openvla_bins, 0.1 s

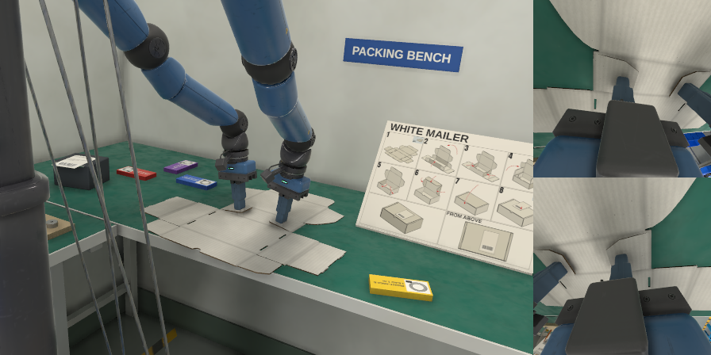R 40 103 1250, -18 91 38, 81 35 -47, 0. L -74 74 1318, 6 97 24, 83 8 -55, 0. Base. Camera 502, 6 -95 -31

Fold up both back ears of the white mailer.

130 124 126 128 128 128 0 127 123 128 128 128 128 2 128 128 128
